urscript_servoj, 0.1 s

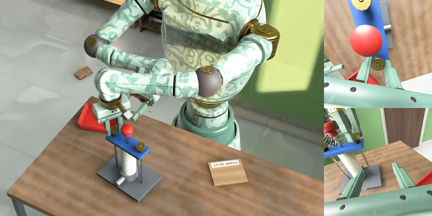R joints 66 20 -97 126 31 -131 -42, 462 -25 158, 95 6 -31, 7 -100 0, 64. L joints 104 6 -95 60 -118 109 86, 579 35 207, -1 0 -100, 93 -37 -1, 29. Torso joints 305. Base. Camera 1299 878 1394, -53 -47 -70, -67 74 1
servoj([1.1602, 0.3461, -1.6958, 2.2069, 0.5338, -2.2873, -0.7277]) # right
rq_move(107) # right
servoj([1.8233, 0.1100, -1.6555, 1.0418, -2.0548, 1.9079, 1.5026]) # left
rq_move(189) # left
set_torso([0.305])
set_base([0.000, 0.000, 0.0000])

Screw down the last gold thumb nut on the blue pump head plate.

servoj([1.1613, 0.3463, -1.6959, 2.2061, 0.5342, -2.2853, -0.7281]) # right
servoj([1.8442, 0.1027, -1.7001, 1.0287, -1.9948, 1.8775, 1.0346]) # left
rq_move(198) # left
set_base([0.000, 0.000, -0.0001])
